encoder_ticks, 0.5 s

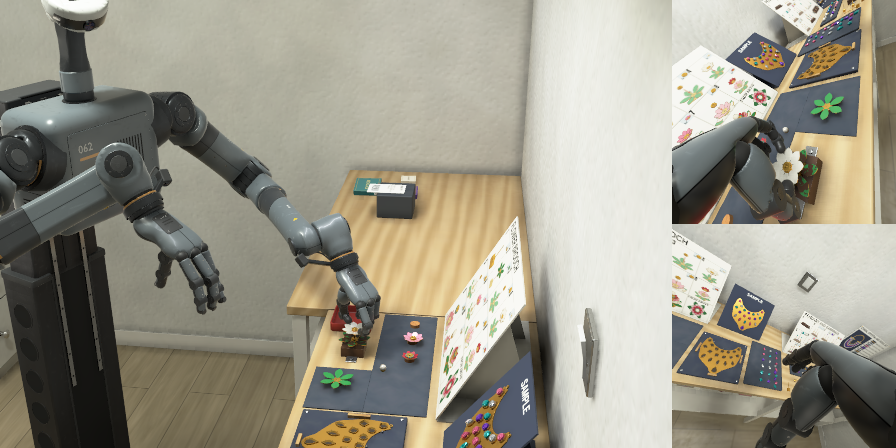R joints 31 67 -17 131 54 -90 52, 540 -239 356, 0 0 -100, 100 0 0, 96, tips 17 -13 122, 29 106 123, 6 107 125, -18 107 121. L joints 8 47 -30 105 33 -51 19, 553 253 48, 0 0 -100, -95 32 1, 23, tips 17 -19 108, 26 -73 109, 6 -44 69, -13 -41 62. Torso joints 738. Base. Camera 1413 -1120 967, -51 77 -38, 84 55 -2
2395,2807,1851,3539,2660,1024,2642,96,17,-13,122,29,106,123,6,107,125,-18,107,121,2138,2587,1702,3243,2419,1472,2270,23,17,-19,108,26,-73,109,6,-44,69,-13,-41,62,738,0,0,2048

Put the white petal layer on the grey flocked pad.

2395,2807,1851,3539,2660,1024,2642,96,17,-13,122,29,106,124,6,107,125,-18,107,121,2168,2641,1738,3198,2541,1488,2191,20,18,-20,107,26,-71,108,6,-44,69,-13,-41,62,738,0,0,2048
